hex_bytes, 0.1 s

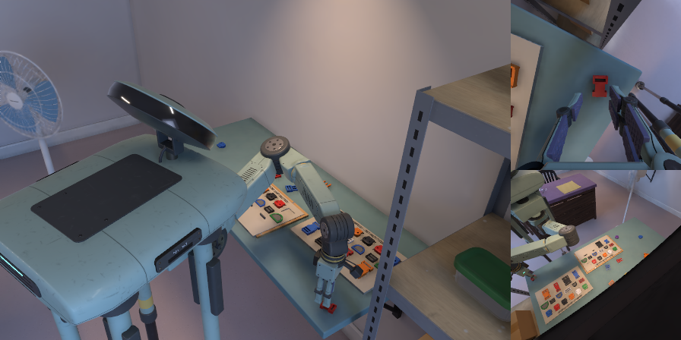R 206 994 863, -1 100 1, -53 0 -85, 44. Base. Camera 1042, 0 55 83, 100 0 0

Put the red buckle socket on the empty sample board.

81D81480F8047FB80DA12800800800
